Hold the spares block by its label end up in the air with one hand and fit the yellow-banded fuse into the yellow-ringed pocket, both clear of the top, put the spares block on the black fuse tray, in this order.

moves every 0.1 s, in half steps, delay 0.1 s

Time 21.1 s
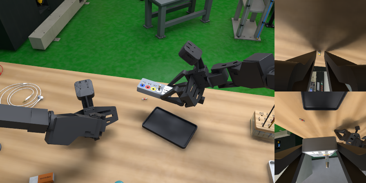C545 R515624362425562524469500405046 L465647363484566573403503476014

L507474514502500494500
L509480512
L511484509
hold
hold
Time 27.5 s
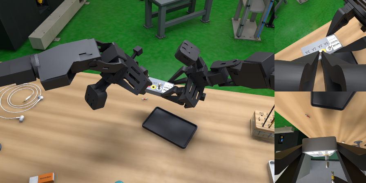C545 R515621362430564532471516405046 L509602359555568549561508421004

hold
hold
L508478506
L514482505506500494500
L520486505508500494500
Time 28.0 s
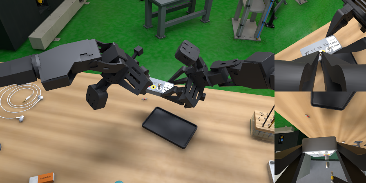C545 R515621362430564532471516405046 L509602359555567549561508421004

L524490503508500494500
L524500499508502494500
L518506499506502496500
L510506501
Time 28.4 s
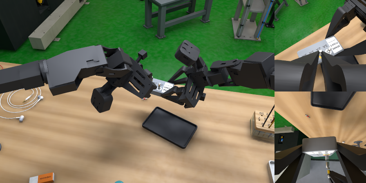C545 R515621362430564532471516405046 L512605360555566551561510421004

L502504506
L500500506
hold
L498490506502498498500
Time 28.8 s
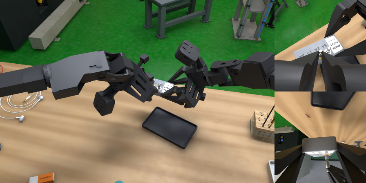C545 R515621362430564532471516405046 L513608360556565552560511421004

hold
hold
hold
L502490498
L506494494
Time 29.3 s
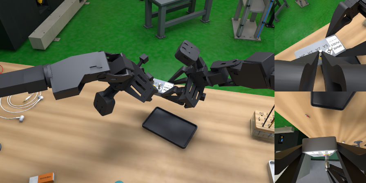C545 R515621362430564532471516405046 L513608361556565552561511421004

L506496492
L506494492
L506490494
hold
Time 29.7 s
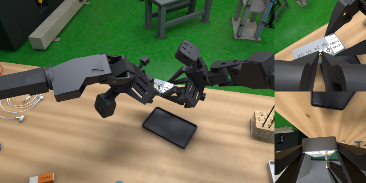C545 R515621362430564532471516405046 L513609360555565552561511422004

hold
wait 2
L502484504
L500484508
hold
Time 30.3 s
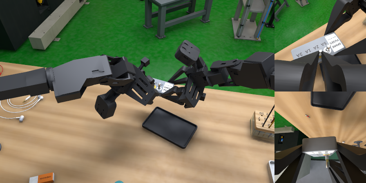C545 R515621362430564532471516405046 L513610360555565552561511422004

hold
hold
L502482504
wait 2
L502484504
hold
L504484500
L504486498
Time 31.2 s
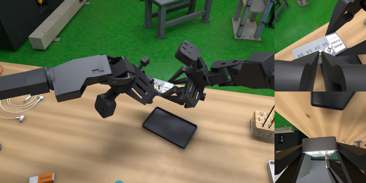C545 R515621362430564532471516405046 L513610361555565552561511422004

hold
L504486498
L504488498
L506490498
L506492498
L506494498
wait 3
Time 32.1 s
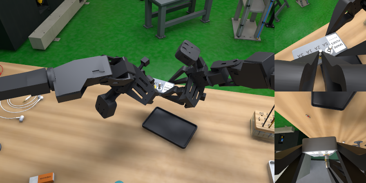C545 R516621362430564532471516406046 L513610361555565553561511422004

L504492496
L504490494
hold
L504490492
hold
L504492492
L506494492
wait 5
L505496490498502496500
hold
hold
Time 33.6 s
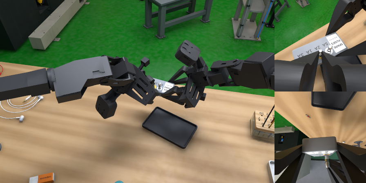C545 R516621362430564532471516406046 L513610361555564553562511422004

R494470504506500504500 L503496488
L503496488496500498500
hold
hold
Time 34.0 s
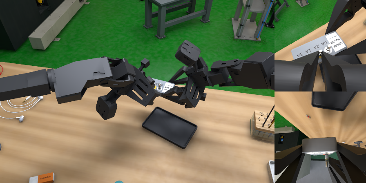C545 R516621362430564532471516406046 L513611361556565552561510422004

hold
hold
hold
L506480494502502496510
L504478498502502496508
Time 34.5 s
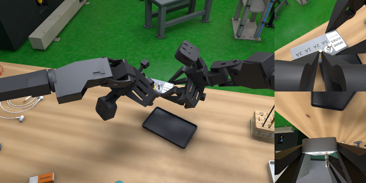C545 R515621362430564532472516405046 L513612360555566552562509422004

L504476498
L504472500502500494500
L502450500502498492500
L500422498503496490500
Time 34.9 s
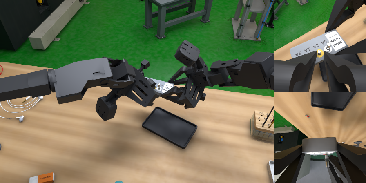C545 R515621362430564532472516405046 L513612360555566551562509422012

L492382492503492490500
R496470504 L479350485505488488500
R500470498506502504500 L452340467505486488500
R503472488506506506500 L427348450505484488500
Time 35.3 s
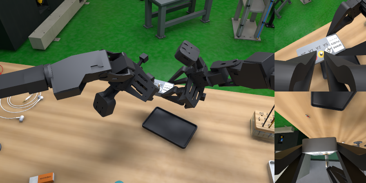C545 R515621362430564532472516405046 L511605360552567554565510425012

R512480471504512506500 L411380443505486490500
R520486457502516508500 L411414445
R529502444500522508500 L426436456504494494500
R535518440499526510500 L444448471
